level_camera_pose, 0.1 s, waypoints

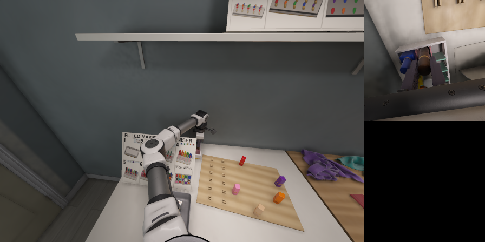R 116 610 601, 0 100 -1, -13 -1 -99, 22. Base. Camera 711, 0 57 82, 100 0 0
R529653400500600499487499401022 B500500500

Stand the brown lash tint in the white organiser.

R529654400500600500488500401000 B500501500
